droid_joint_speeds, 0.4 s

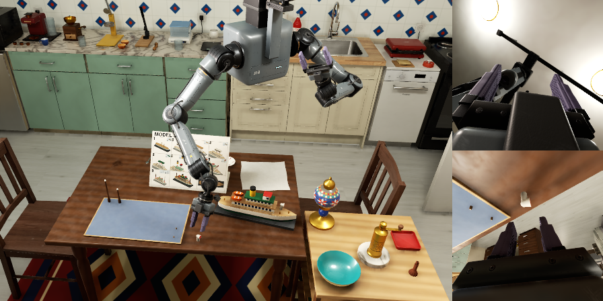R joints -5 50 -18 78 -25 -51 113, 391 -577 91, 22 -43 -88, 89 46 -1, 44. L joints 51 30 -71 116 44 37 -139, 384 -10 794, -12 -45 89, 78 50 37, 94. Torso joints 618. Base. Camera 1539 -1163 1379, -70 44 -56, 53 85 1

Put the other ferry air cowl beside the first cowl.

[0.08, -0.08, -0.12, -0.18, 0.16, 0.08, -0.12, 0.54, 0.00, 0.00, 0.00, 0.00, 0.00, 0.00, 0.00, 0.00, 0.000, 0.000, 0.000, 0.000]
